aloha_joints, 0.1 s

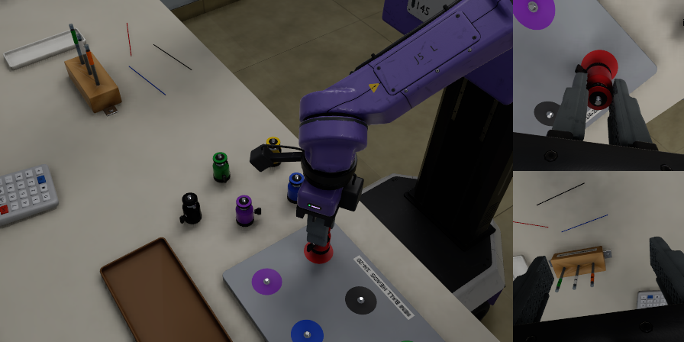R joints 130 39 72 66 60 141 152, 553 -293 289, 0 0 -100, 0 100 0, 94. L joints 141 9 16 86 0 -69 160, 564 201 76, 0 0 -100, -83 -56 0, 24. Torso joints 662. Camera 889 560 741, -35 -57 -75, -84 54 -2
[2.464, 0.150, 0.273, 1.500, -0.003, -1.203, 2.798, 0.25, 2.263, 0.689, 1.258, 1.160, 1.045, 2.462, 2.648, 1.00, 0.662]

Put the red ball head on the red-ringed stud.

[2.464, 0.150, 0.274, 1.502, -0.005, -1.201, 2.796, 0.00, 2.263, 0.689, 1.258, 1.161, 1.045, 2.462, 2.648, 1.00, 0.662]
